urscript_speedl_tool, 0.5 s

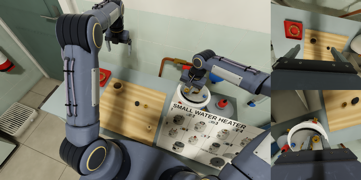R 282 607 412, 0 100 0, -85 0 53, 36. L -90 499 607, 0 100 0, 96 0 -27, 110. Base. Head 20 56. Camera 811, 0 83 56, 100 0 0

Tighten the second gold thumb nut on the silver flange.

speedl(in_tool([0.000, 0.000, -0.001, 0.00, 0.00, 0.21]), a=5) # right
rq_move(231) # right
speedl(in_tool([0.000, 0.001, 0.000, 0.00, 0.00, 0.00]), a=5) # left
rq_move(0) # left
set_base([0.000, 0.000, 0.000])
set_head([0.00, 0.00])
